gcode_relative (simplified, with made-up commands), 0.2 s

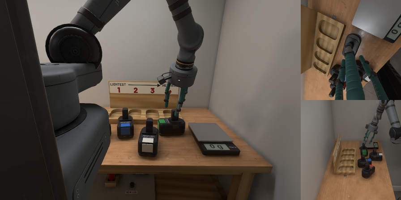R 452 -302 147, 36 3 -93, -38 -91 -18, 63. Base. Camera -136 -176 363, 95 -2 -30, -2 -100 2

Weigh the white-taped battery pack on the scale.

G91 G1 X-28.1 Y28.2 Z11.3 A0.0 B0.3 C-2.8 S53.8
